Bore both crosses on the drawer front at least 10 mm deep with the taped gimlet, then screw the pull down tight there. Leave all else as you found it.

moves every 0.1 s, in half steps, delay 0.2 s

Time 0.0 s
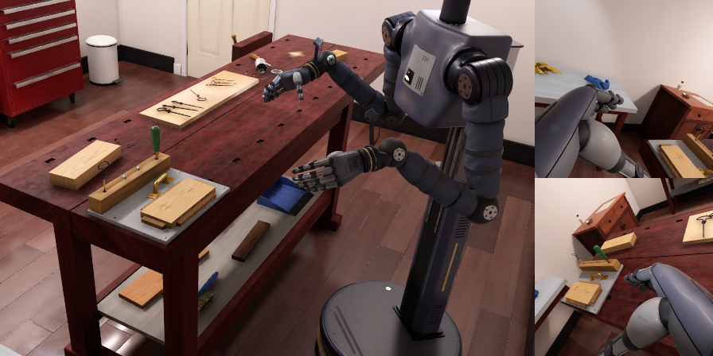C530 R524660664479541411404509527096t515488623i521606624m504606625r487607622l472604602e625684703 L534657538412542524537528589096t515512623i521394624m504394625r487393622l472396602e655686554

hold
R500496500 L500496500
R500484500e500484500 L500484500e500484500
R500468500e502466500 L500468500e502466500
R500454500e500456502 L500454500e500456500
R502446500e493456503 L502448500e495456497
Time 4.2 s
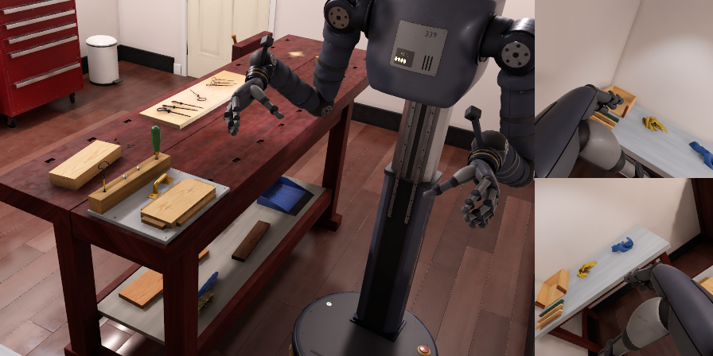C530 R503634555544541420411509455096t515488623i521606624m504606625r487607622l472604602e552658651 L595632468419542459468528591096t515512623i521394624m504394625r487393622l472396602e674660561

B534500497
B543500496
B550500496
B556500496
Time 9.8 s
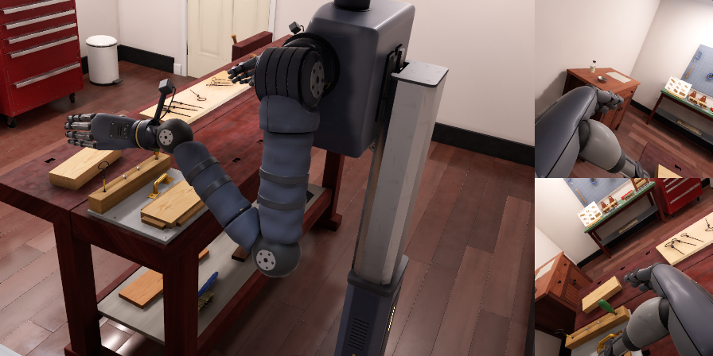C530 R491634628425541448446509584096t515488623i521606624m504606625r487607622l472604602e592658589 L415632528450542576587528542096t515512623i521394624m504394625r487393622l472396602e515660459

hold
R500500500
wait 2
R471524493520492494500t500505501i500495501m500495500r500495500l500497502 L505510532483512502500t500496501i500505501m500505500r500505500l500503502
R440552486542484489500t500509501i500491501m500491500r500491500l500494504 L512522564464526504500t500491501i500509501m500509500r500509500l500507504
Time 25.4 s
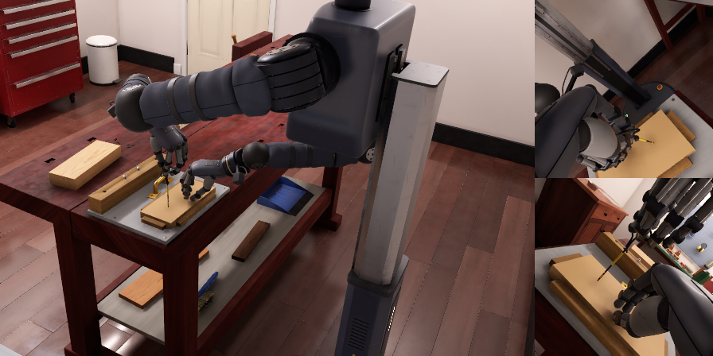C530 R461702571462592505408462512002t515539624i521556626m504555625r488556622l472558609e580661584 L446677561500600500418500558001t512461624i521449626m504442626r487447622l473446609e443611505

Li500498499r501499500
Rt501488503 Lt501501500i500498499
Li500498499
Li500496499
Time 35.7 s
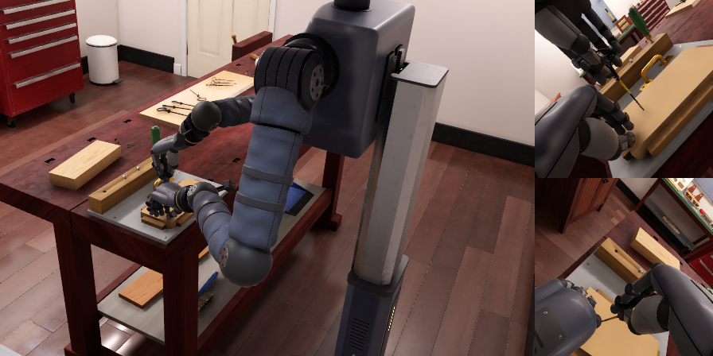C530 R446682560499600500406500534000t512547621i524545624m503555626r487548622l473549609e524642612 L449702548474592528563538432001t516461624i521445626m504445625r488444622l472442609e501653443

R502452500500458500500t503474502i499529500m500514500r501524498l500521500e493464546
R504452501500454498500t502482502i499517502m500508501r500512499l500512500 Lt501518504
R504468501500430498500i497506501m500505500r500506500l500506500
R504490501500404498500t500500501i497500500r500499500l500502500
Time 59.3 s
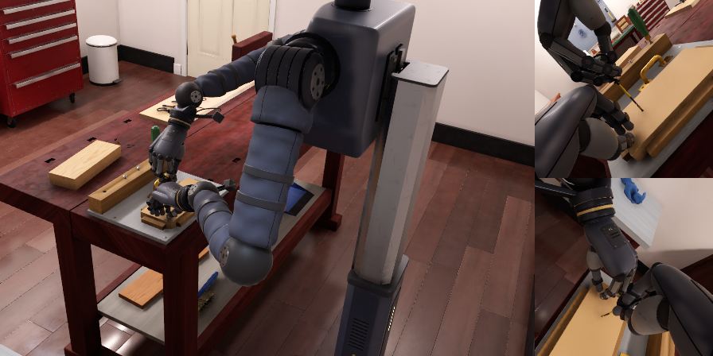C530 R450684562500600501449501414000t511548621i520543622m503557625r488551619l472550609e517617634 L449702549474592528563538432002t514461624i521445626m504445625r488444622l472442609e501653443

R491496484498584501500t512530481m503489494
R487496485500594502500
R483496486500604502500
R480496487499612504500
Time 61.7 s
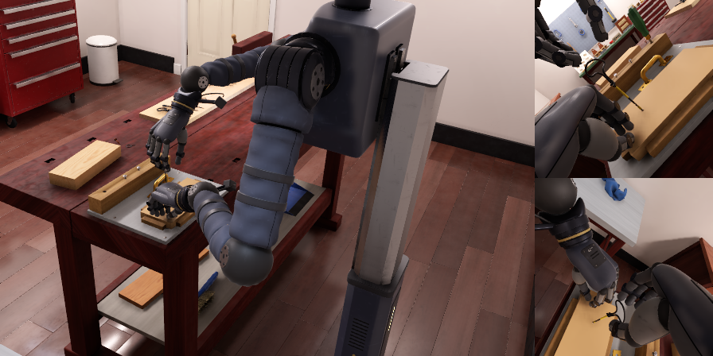C530 R450671561500600501450501413029t515525624i521569625m504569625r488569621l473572609e519618635 L449702549474592528563538432002t515461623i521445626m504445625r488444622l472442609e501653443

R498502510498402500500
R493502511500388500500
R492500508500382500500e420468414
R490500506500384498500e420456403 Lt501516503
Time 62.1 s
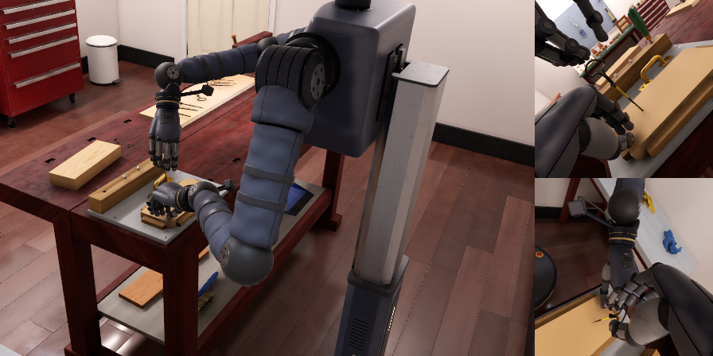C530 R450671563499600500518500402029t515525624i521569625m504569625r488569621l473572609e510615628 L449702549474592528563538432001t514461624i521445626m504445625r488444622l472442609e501653443

R490500506502420499500e447468426
R495500503502466499500e480488464
hold
hold
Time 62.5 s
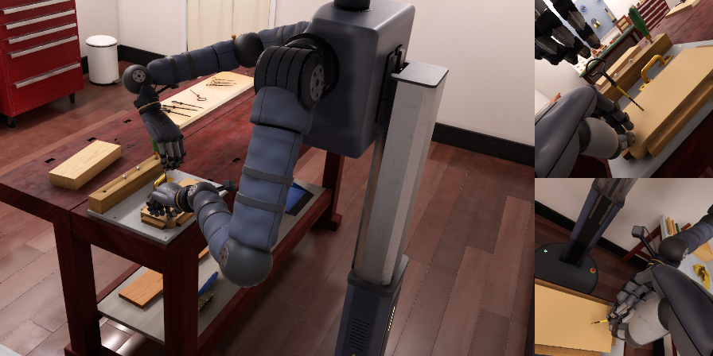C530 R448671564500600500576500435029t515525624i521569625m504569625r488569621l473572609e496609611 L449702548474592528563538432001t516460624i521445626m504445625r488444622l472442609e501653443

hold
hold
R489518487502462499500
R479534477505424495500t500501500m500499500
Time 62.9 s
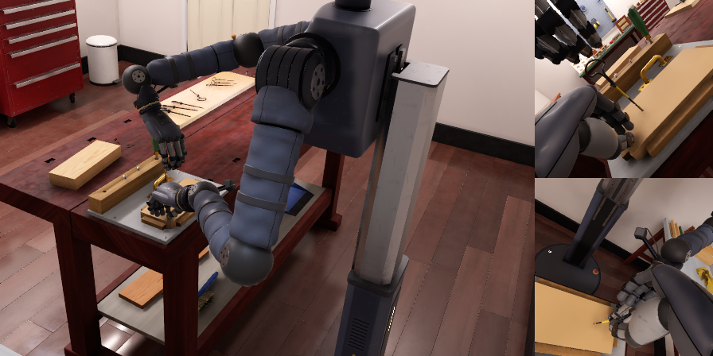C530 R449671564500600500577500436029t515525624i521569625m504569625r488569621l473572609e495608610 L449702548474592528563538432001t515461624i521445626m504445625r488444622l472442609e501653443

R481538475507432496500t500505500i500492500m500495500r500496500l500495500
R493536488505468497500i500493500
R500532502t500505500i500496500m500495500r500496500l500495500
R502522509t500504500i500496500m500495500r500496500l500495500
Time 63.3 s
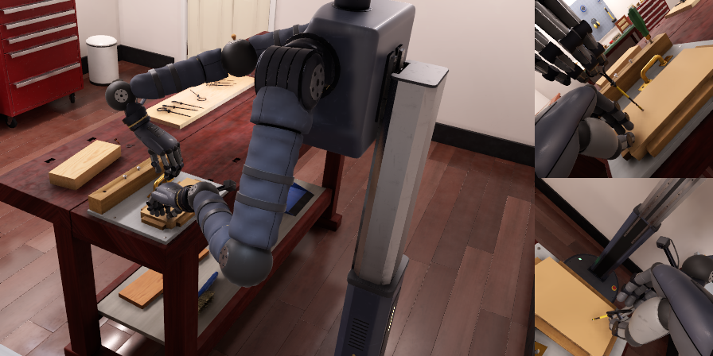C530 R446678560502600504596499471023t515527624i521565625m504566625r488567621l473569609e489608589 L449702548474592528563538432001t516460624i521445626m504445625r488444622l472442609e501653443

R501512504t500504500i500496500m500495500r500497501l500495500
R499508498500502502500t500504500m500495500r499497501l500495500 Lt499517504
Rt500505500i500495500m500495500r499496500l500495500 Lt500518504
R497504497502504500500t500505500m500495500r499496500l500495500
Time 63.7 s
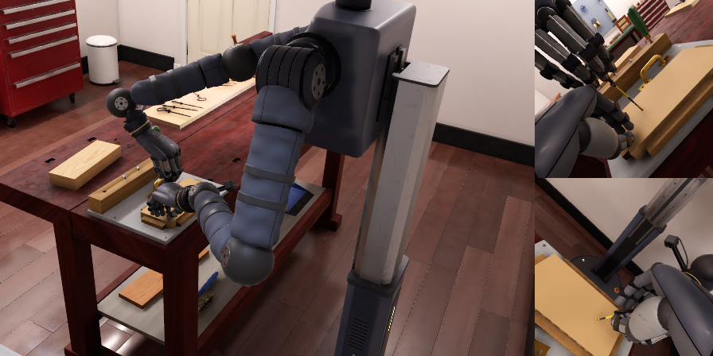C530 R447681561502600503596499472012t515533624i521559625m504560626r488561621l473563609e490609584 L449702548474592528563538432000t515460624i521445626m504445625r488444622l472442609e501653442

R498504500502504500500t500505500i500495500m500495500r500496500l500495500
R498502500500504500500t500505500i500495500m500494500r500497501l500495500
R498504500500504500500t500501500i500497500m500499500r500495501l499494500
R498506500500506500500t501516493i500493496m500497497r500495500
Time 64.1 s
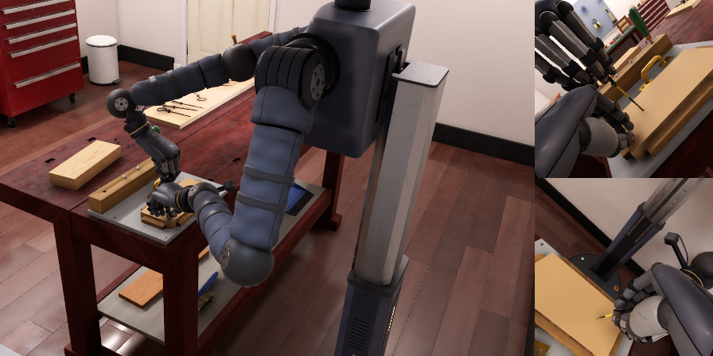C530 R446682561502600504595499470002t515538625i521554625m504554626r488555621l473557609e490610585 L449702548474592529563539432000t515460624i521445626m504445625r488444622l472442609e501653442

R501510504500532502500t503525488i499490494m500495496l500497500 Lt500518502
R504512511497576503500t502519491i500493496m500496497e526518609
R507510514495604505500t502518491i500494497m500496498
R511504513495614505500t504519490i500492496m500496498
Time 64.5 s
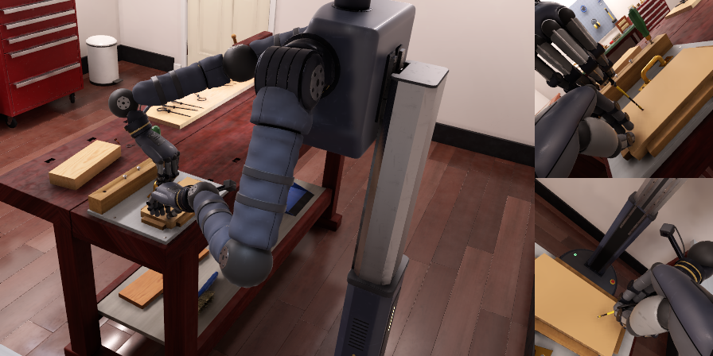C530 R446683561501600503588501453000t515546622i520548623m504551623r488550621l472551609e491611589 L449701548474592529563538432001t515461624i521445626m504445625r488444622l472442609e501653443

R514500509496616501500t506523488i499490495m501493497e582530634
R513498505498616500500t507524487i498488494m501491496e582520614
R510498500498608500500t508526484i498487493m501488494e574512589
R507498497498594501500t507528482i497487493m501489494e560504567
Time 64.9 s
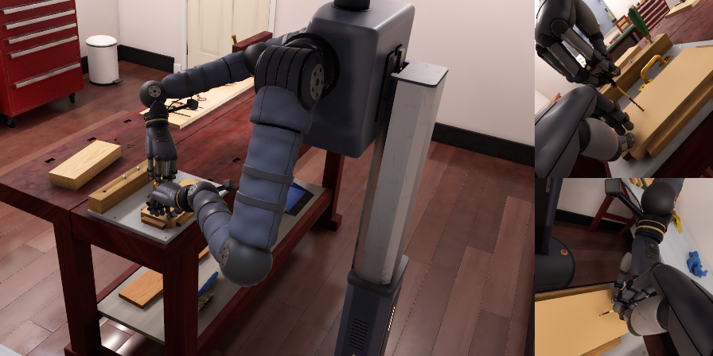C530 R447684563500600501525501403000t513550620i522547622m504553624r488550621l473551609e503617617 L449702549474592528563538432002t515461623i521445626m504445625r488444622l472442609e501653443

R505498497498586501500i497486493m502488495r500499500 Lt499517504
R500498498496582501500e541508534
R499498498496578501500i498485492 Lt500516504
R499498496498576501500t508528481l500499500
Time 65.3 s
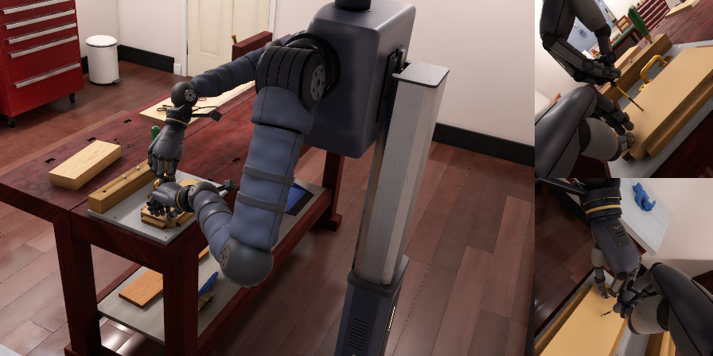C530 R449684562500600502458502409000t512551620i521547623m504554624r488549621l473551609e515618632 L449702549474592528563538432001t515461624i521445626m504445625r488444622l472442609e501653443

R499500496498578501500i499487493e533548489
R495498495496586501500t507528481i498488493m500487494
R493498494498594501500
R491498496498604501500
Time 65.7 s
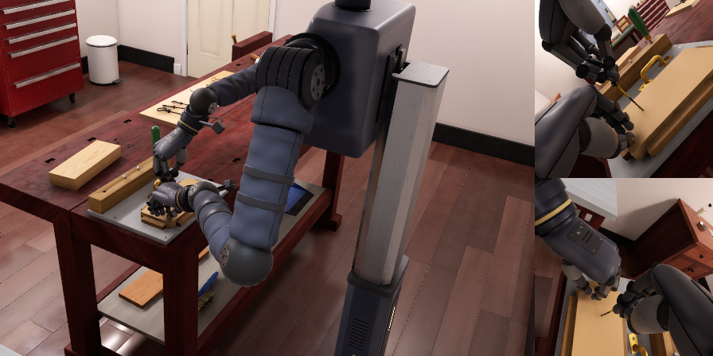C530 R450684561500600501416501446000t513550620i521546622m505553624r488549621l473550609e522624634 L449702549474592528563538432001t515461624i521445626m504445625r488444622l472442609e501653443

R488498499500612502500e495564415
R485498501500616502500e482552401 Lt499518503
R485498505501618502500t507528481i498489494m502489495e472542391 Lt499518503
R486498507501616502500e468530384
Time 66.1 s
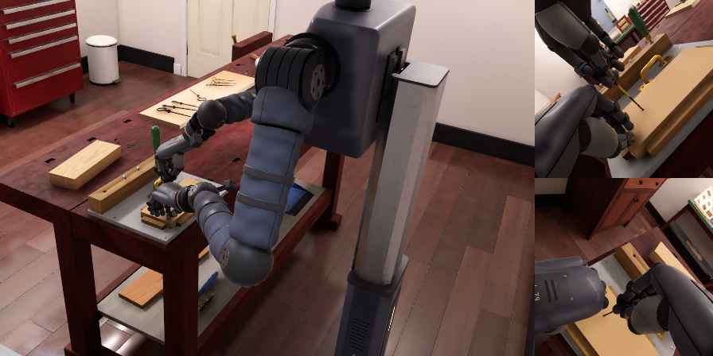C530 R449684559501600500402501520000t512551620i521545622m503553624r488549621l473550609e525639620 L449702548474592528563538432000t515460624i521445626m504445625r488444622l472442609e501653443

R490496508501600502500t504519489i499494497m501493497e464508405
R494496507504554501500t500505498i500499500m499498500e471490456 Lt499519503
R496496507504512501500t499499500i500501500m499501500r500501500l500501500e482486500 Lt498519503
R500490508501492502500t499498500i500503500m499502500r500503500l500503500e489486522
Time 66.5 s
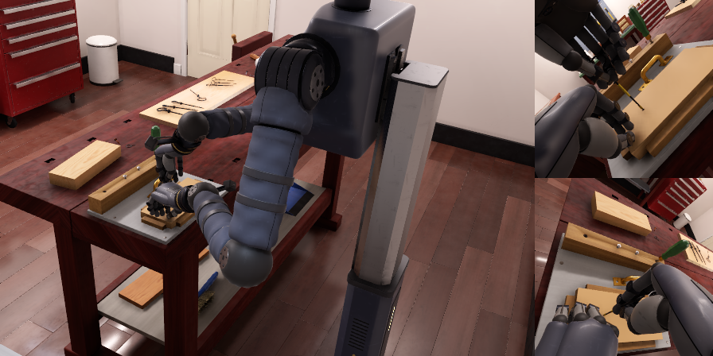C530 R447684558500600499442501581000t513550620i521545621m504553624r488549621l473550609e519645597 L449702548474592529563538432000t516460624i521445626m504445625r488444622l472442609e501653443

R503480507501484502500t500498500i500504500m499504500r500504500l500504500e493484531
R501464506502470500500t501495501i501507501m499505500r500508500l500507500e494482542
R501454502500458498500t504482502i502517502m500512500r500517501l500516500e497480549
R502448500500454500500t505471502i500523501m501518499r500520500l500522500e498476553
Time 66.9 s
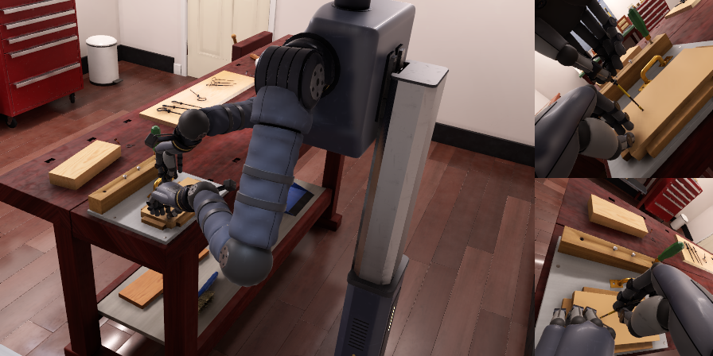C530 R447681559499600500437500578000t510544621i522552623m503557625r488552621l473553609e516642599 L449701549474592528563538432001t515461624i521445626m504445625r488444622l472442609e501653443

R504454501500446500500t503488502i499509502m501505499r500506500l500507500
R505476503500420498500t501495501i498504501m502503500r500503500l500504500
R505494505500396498500m501497500e530458599
R506502508500386500500i499501500m501498500
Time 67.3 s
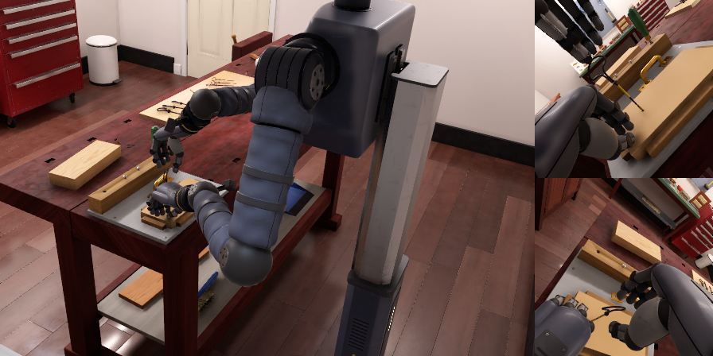C530 R448671559500600500412500547031t515524624i522569625m503572625r488568622l473570610e516638611 L449702549474592528563538432001t515461624i521445626m504445625r488444622l472442609e501653443

R504502507498386500500m500498500
R503502507498396500500 Lt499517503
R498500508498404500500
R496500507498412500500 Lt500517503
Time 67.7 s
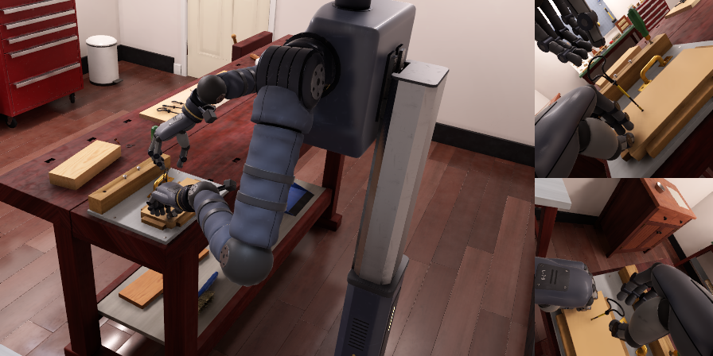C530 R449671561500600501405500467029t515525624i521569625m504570625r488569622l473571610e522627630 L449702549474592528563538432001t514461624i521445626m504445625r488444622l472442609e501653443

R494500507498418500500e474446514
R494502507498420500500e467458499
R494502507500418500500
R494502507500416500500
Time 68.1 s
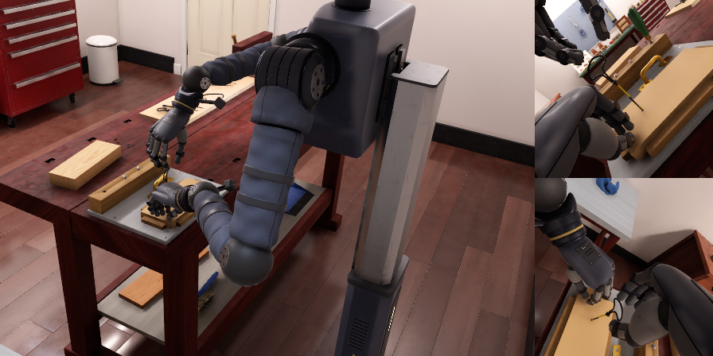C530 R449671562500600501444500417029t515525624i521569625m504569625r488569622l473571610e519615637 L449702549474592528563538432001t515461624i521445626m504445625r488444622l472442609e501653443

R493500504500412498500
R491500504500402498500
R489500502500390500500
R490500500500384500500e423474400
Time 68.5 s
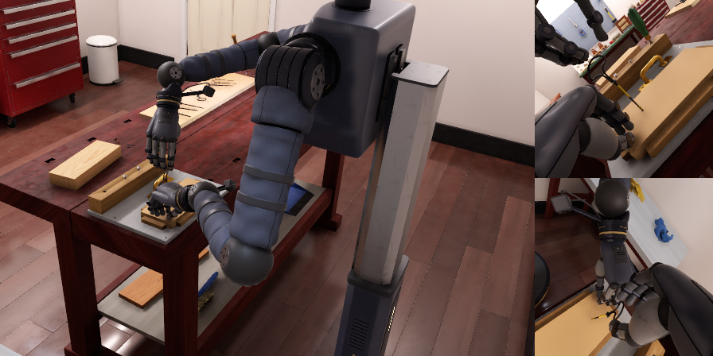C530 R448671563500600501505501400029t515525624i521569625m504569625r488569622l473571610e511613631 L449702549474592528563538432001t515461624i521445626m504445625r488444622l472442609e501653443

R490502500500384500500e425462390
R490502500502384500500e435464382
R490500498502396500500e454472391 Lt500517504
R494498499502436499500
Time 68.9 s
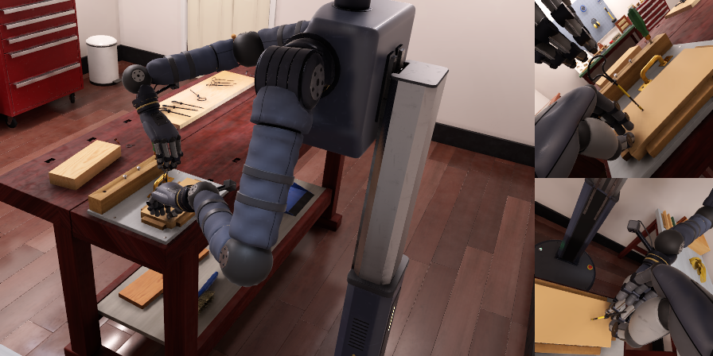C530 R447671563499600499578500438029t515525624i521569625m504569625r488569622l473571610e495608610 L449702549474592528563538432001t515461624i521445626m504445625r488444622l472442609e501653443

hold
hold
hold
hold
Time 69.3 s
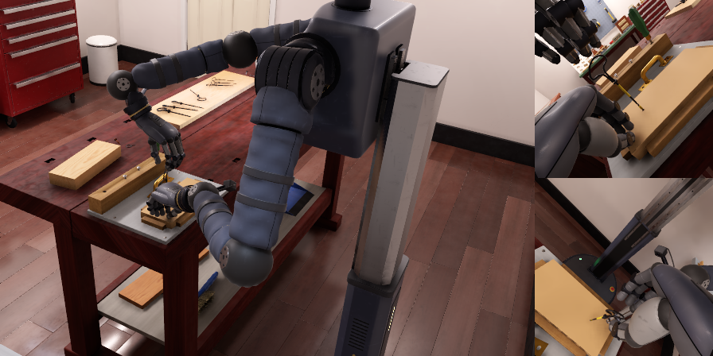C530 R446671563500600500596500472029t515525624i521569625m504569625r488569622l473571610e489604595 L449702548474592528563538432001t515460625i521445626m504445625r488444622l472442609e501653443

R498504500
R500520502501500494500 Lt500517502
R501536504504500491500t500504500i500496500m500497500r500495500l500496500
R501542504504500493500t500505500i500495500m500490500l500495500
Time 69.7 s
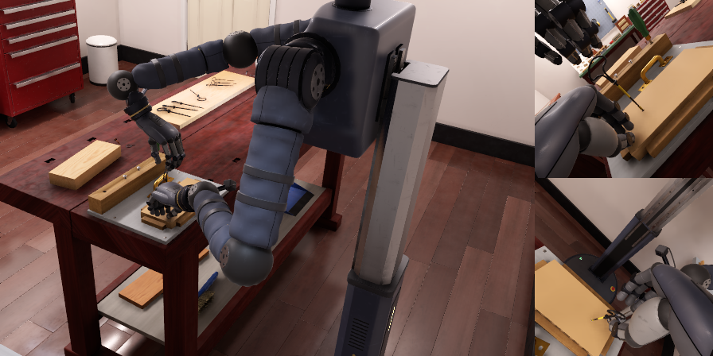C530 R446672563500600500596500472029t515525624i521569625m504569625r488569622l473571610e489604595 L449701549474592528563538432001t515461625i521445626m504445625r488444622l472442609e501653443

R501538502t500505500i500495500m500496500r500494500l500495500
R502528500t500504500i500495500m500495500r500494500l500494500
R500516502t500504500i500495500m500495500r500494500l500494500
R498508501500502500500t500504500i500495500m500496500r500494500l500494500
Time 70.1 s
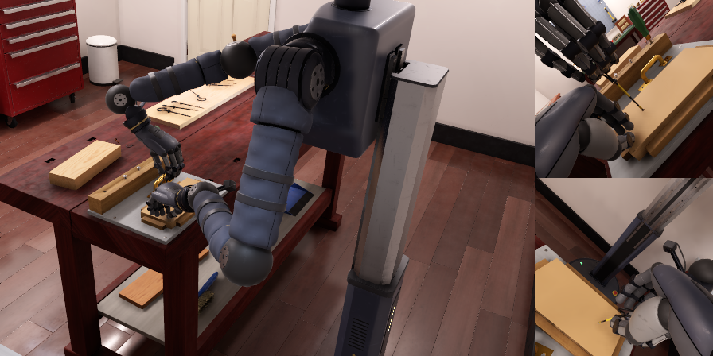C530 R447680564505600502596496472019t515530624i521564625m504563625r488563622l473566610e489608587 L449702548474592528563538432001t515461624i521445626m504445625r488444622l472442609e501653443

Rt500504500i500495500m500495500r500494500l500494500
R498500500500504500500t500504500i500495500m500495500r500494500l500494500
R500500500500506500500t500504500i500495500r500499499l500494499
R500502502500506500500t500505500i500494500m500495500r500500499
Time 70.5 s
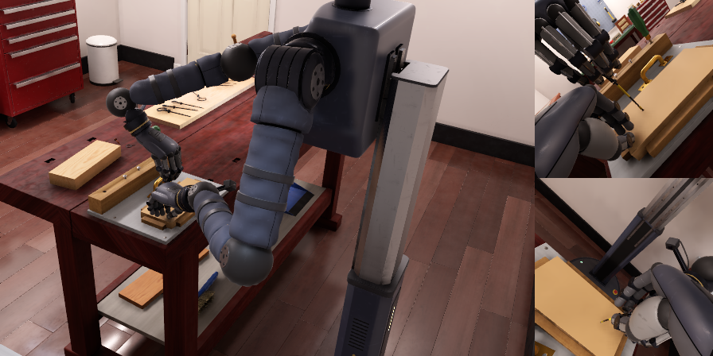C530 R447681564505600502596496471008t515534624i521557626m504558625r488556622l473558610e489609584 L449702549474592528563538432001t515461624i521445626m504445625r488444622l472442609e501653443

R500504502500512500500t500505500m499500500
R502506499502546500500t500505500m500501500l500499500
R505508497505584503500t500503499i500497499m500498499l500496500e529518614
R507504496505604503500t502517493i499490496m501493497r500497499l500495500e545520634
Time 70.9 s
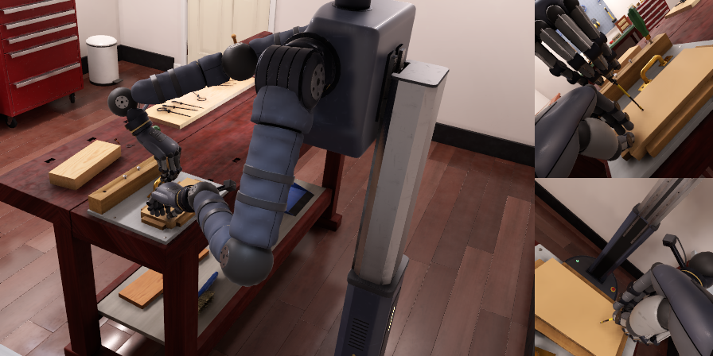C530 R447682564505600502592496462000t515539625i521552626m504555626r487557622l473554609e490609587 L449702548474592528563538432001t515461623i521445626m504445625r488444622l472442609e501653443

R507500496503608503500t504532483i498482491m501488494r501495498
R504500493503610503500t507540475i498478488m501485492r501493497 Lt499516504
R503498488503608503500t508537477m501485493e565512599
R501496488501600502500t509533479m500485493e555500581
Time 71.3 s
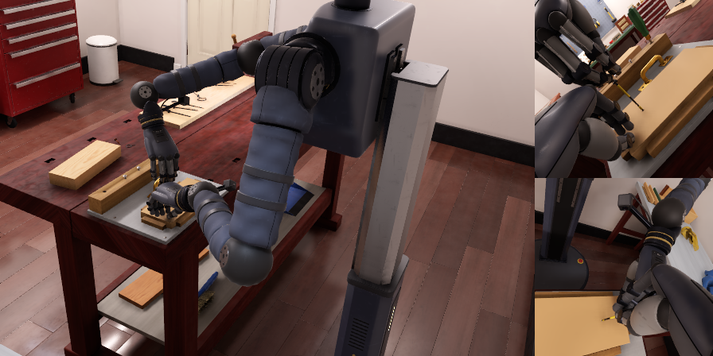C530 R449683563505600503542501409000t513544623i521548625m505555625r488555621l473549609e498614611 L449702549474592528563538432001t515461624i521445626m504445625r488444622l472442609e501653443

R496496489501592502500t510527483i499487493m499484492 Lt500516503
R494498490503586503500t510527483i499488493m499487494r500496498
R489500495505580503500t510528481i499490494m501486493r500496499e526496531
R489500495504576501500e519504517 Lt501517503
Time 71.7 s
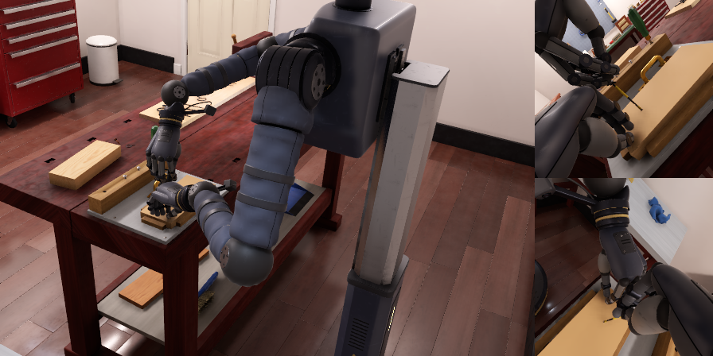C530 R450683560505600502471503404000t510550620i520540621m505555625r488553620l473548609e510615628 L449701548474592528563538432000t514460624i521445626m504445625r488444622l472442609e501653443

R489498495504576501500t509528482e515514506
R484496496505576503500r501495498
R484496500505578503500 Lt500518503
R481496502505590503500
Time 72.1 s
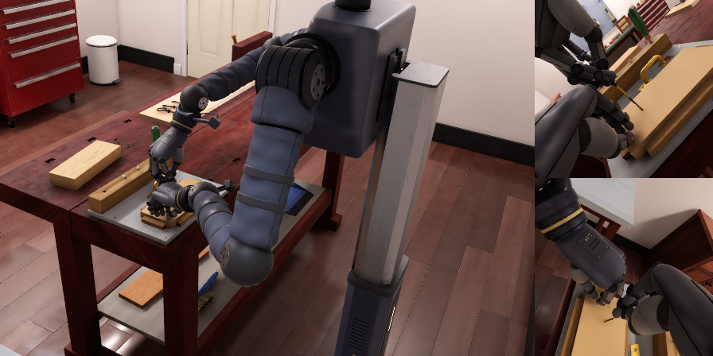C530 R449683558506600501425505434000t511551619i520540621m504555626r487553621l473548609e515616633 L449702548474592528563538432000t515460624i521445626m504445625r488444622l472442609e501653443

R481496504508602502500
R480496508508608502500e484550428 Lt500518504
R479496510508610502500e474542418
R483494512510612502500e468536406 Lt500519504
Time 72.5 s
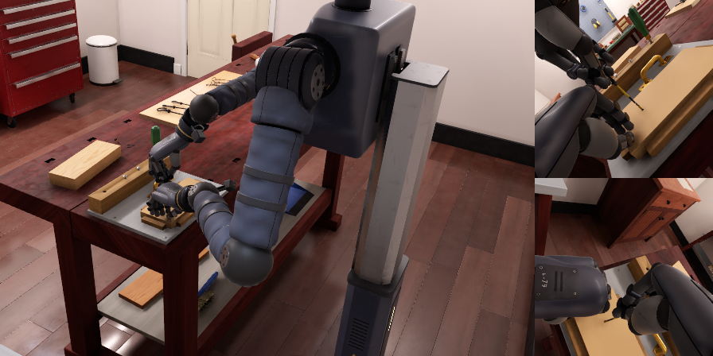C530 R447684557505600500400505495000t511550619i520540621m504555626r488552621l473548609e517627626 L449702548474592528563538432000t515460624i521445626m504445625r488444622l472442609e501653443

R486494515508608500500t508525485i499492495m501488494e467528402 Lt499519503
R491494514506572499500t503511495i500497498m501495498r500499500
R497494512504526499500t500499500i500501500m500501500r500501500
R500490510502498499500t500498500i500502500m500502500r500502500l500502500
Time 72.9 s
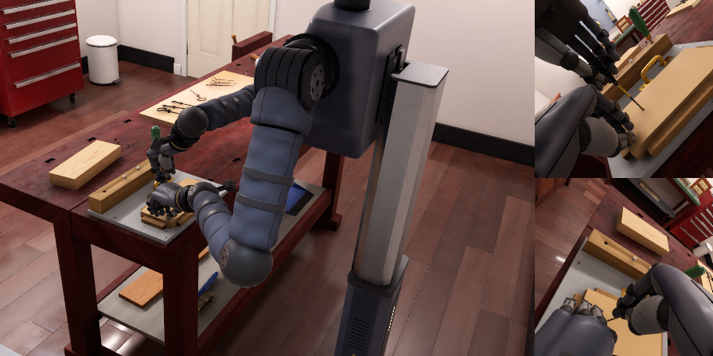C530 R444684557504600500424503565000t511550620i520540621m503555626r488551620l473548609e512636607 L449702548474592529563539432000t516460624i521445626m504445625r488444622l472442609e501653443

R502484509502488499500t500497500i499503500m500503499r500503499l500504500 Lt498519503
R501472504501476496500t501498499i500504500m500503499r500503499l499505500
R500460502501464496500t503488502i501517503m500509500r500511500l499515501 Lt499519503
R500448502499458498500t505476502i501528503m500515500r500516500l499522501
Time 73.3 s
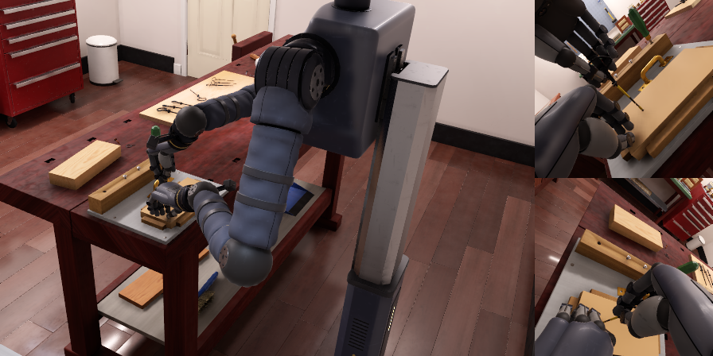C530 R444682558504600501423502564000t509545621i520543621m504558626r487556621l473551609e511636605 L449701549474592528563538432001t515461624i521445626m504445625r488444622l472442609e501653443

R505450503499454498500t505483502i500519501m500505500r500506501l500510500
R508468502499432498500m501503500r500505500l501507499e512464564
R509488498496404499500t501500501i499501501r500501500e524458582
R510500500494390499500i500498501e530454583
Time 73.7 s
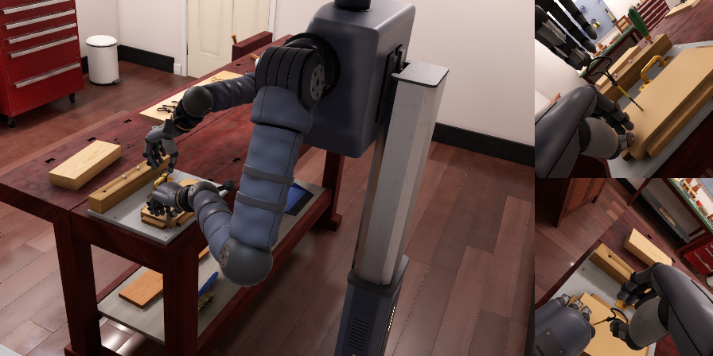C530 R444672558504600502406504534031t514523624i521570625m503569626r487568621l472568610e511631614 L449702549474592528563538432001t514461624i521445626m504445625r488444622l472442609e501653443

R512502503494390499500l500502500e523450571
R509500506494400499500e506438555
R504500507496412499500e496442536
R503502507496420501500
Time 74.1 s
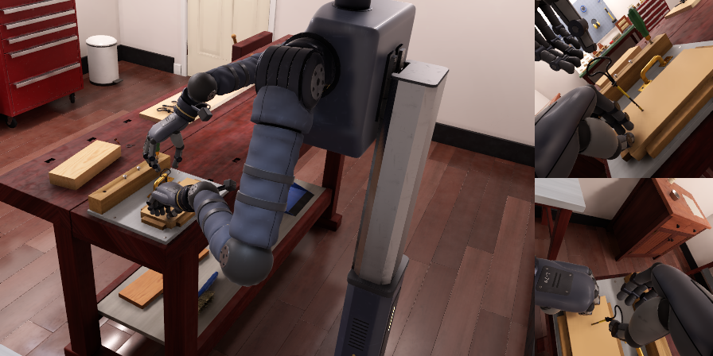C530 R447671558504600502409504458029t515524624i521569626m504569626r487569621l473571609e516621630 L449702549474592528563538432001t514461624i521445626m504445625r488444622l472442609e501653443

R503502507496422499500
R502502509496422499500
R501500506496420499500
R501502506498412500500
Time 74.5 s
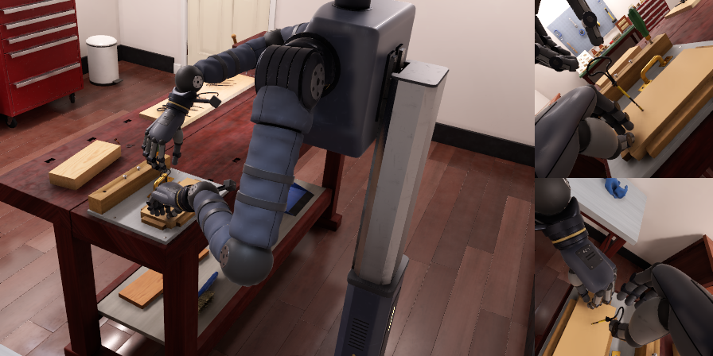C530 R448671560503600502449503414029t515525624i521569626m504569626r487569621l473572609e514611635 L449702549474592528563538432001t515461624i521445626m504445625r488444622l472442609e501653443

R500502508498404501500
R498502510498398501500 Lt500518503
R496500509498390501500
R492500508498386500500e432472404
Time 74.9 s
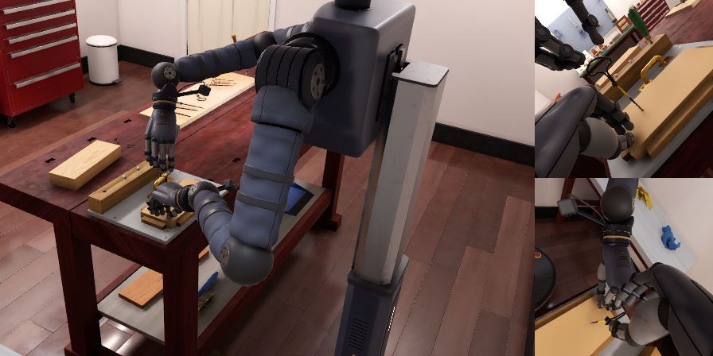C530 R448671562501600501514501401029t515525624i521569626m504569626r487569621l473572609e508612628 L449702549474592528563538432001t515461624i521445626m504445625r488444622l472442609e501653443

R490500508500386500500e434462396
R490500506501414502500e455470420
R495500503502460500500
hold
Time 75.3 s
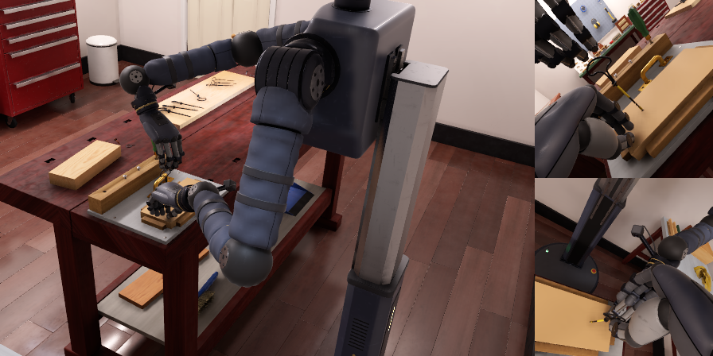C530 R447671563500600499581499442029t515525624i521569626m504569626r487569621l473572609e494607608 L449702549474592528563538432001t515461624i521445626m504445625r488444622l472442609e501653443

hold
hold
hold
R499520506499506494500
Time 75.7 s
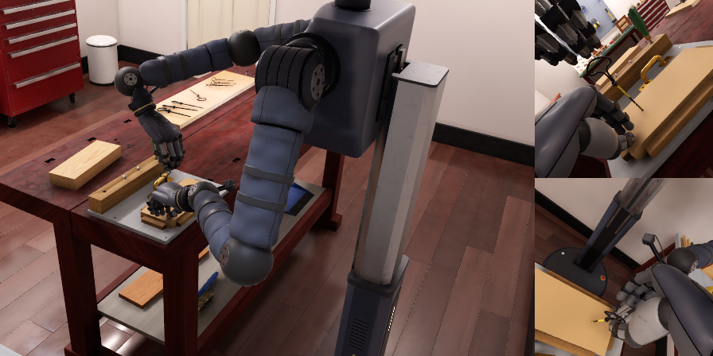C530 R447671564500600500586500449029t515525624i521569626m504569626r487569621l473572609e492605603 L449702549474592528563538432001t514461624i521445626m504445625r488444622l472442609e501653443

R501538513499510485500t500505500i500495500m500495500r500496500l500496500
R502544511i500494500m500494500l500495500
R501540504501502496500t500505500i500494500m500494500r500496500l500495500
R500528500t500505500i500494500m500494500r500495500l500495500
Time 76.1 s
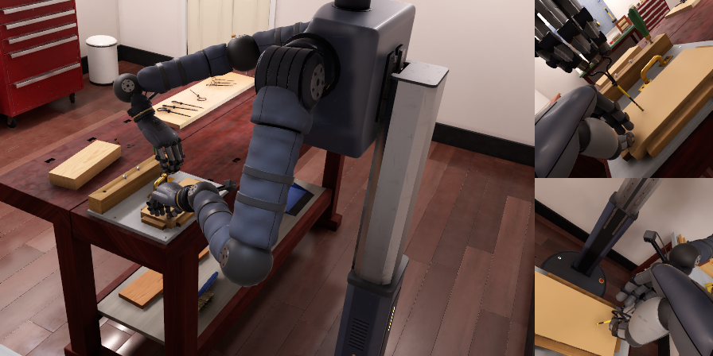C530 R448676565507600499584494446025t515527624i521566626m504567626r487568621l473570609e492608600 L449702549474592528563538432001t515461624i521445626m504445625r488444622l472442609e501653443

R500516500t500504500i500494500m500494500l500495500
R500508500500502500500t500504500i500494500m500494500r500495500l500495500
R500504500500504500500t500505500i500493500m500494500r500495500l500495500
R498500500500506500500t500505500i500493500m500494500r500495500l500495500
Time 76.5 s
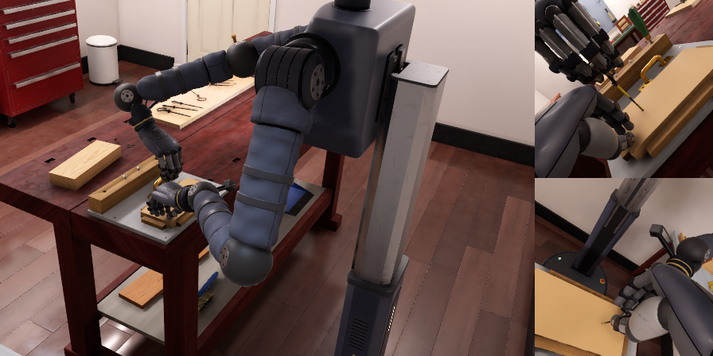C530 R448681565507600500584494445011t515532625i521559626m504559626r487562621l473563609e492611596 L449702549474592528563538432001t515461624i521445626m504445625r488444622l472442609e501653443

Rt500505500m500494499r500495500l500495500
R500502500500504500500t500505500m500498499r500495500l500495500
R500504500502512500500t500505500r500495500l500495500
R503506497504548501500t500504499i499495499m500497499r500492500l500493500
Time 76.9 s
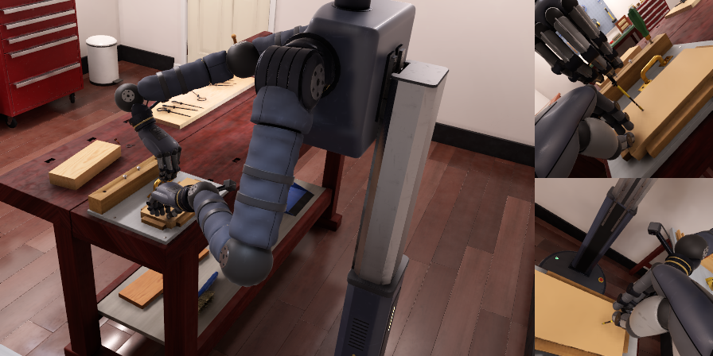C530 R448682565507600499582494443000t515538625i521552626m504554626r487556621l473557609e492611597 L449702549474592528563538432001t515461624i521445626m504445625r488444622l472442609e501653443

R506506491506584501500t502516493i499488495m500494497l500494500e546518603
R509504490506602499500t503527486i498483492m500490495e560516614
R508500485506606499500t506536479i497480490m501488493r501494497e564514603
R502500484506604501500t507537477i497479489m501486493r502494497e564508589
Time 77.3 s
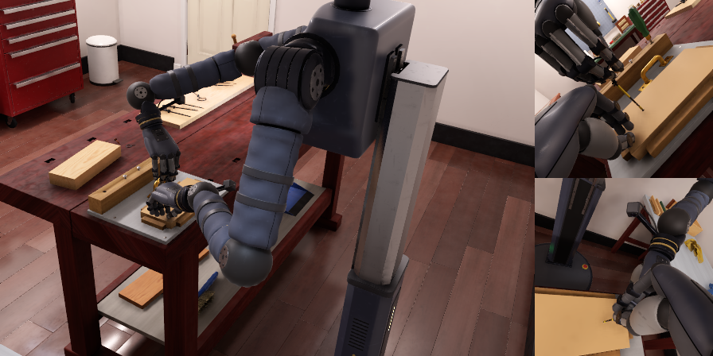C530 R449683564506600501551497414000t514540624i522548625m504553626r487549622l472550609e497614609 L449702549474592528563538432001t515461624i521445626m504445625r488444622l472442609e501653443

R496498481504600501500t509536477i497478488r502494497e554500570
R494496482504592501500t509534479r501495498e537490552
R491498486504584501500t509534479r501496498
R490498489504578501500e524504522 Lt501518503
